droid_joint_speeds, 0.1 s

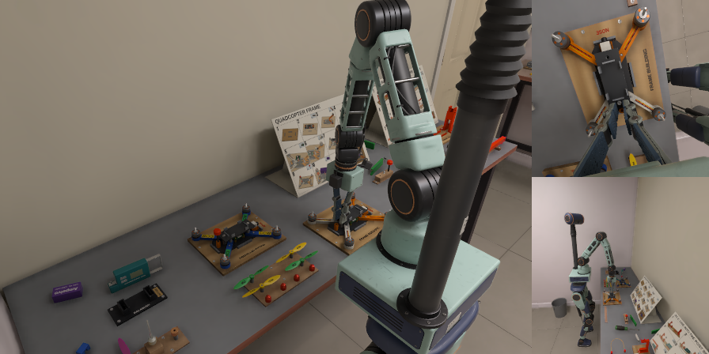R joints 19 32 -7 132 13 17 -128, 346 -150 64, 0 0 -100, -100 -2 0, 13. Torso joints 429. Base. Camera -277 664 833, 66 -54 -53, -64 -77 -1

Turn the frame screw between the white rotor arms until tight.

[0.02, -0.02, 0.03, 0.01, -0.06, 0.01, -0.01, 0.95, 0.000, 0.000, 0.000, 0.00]
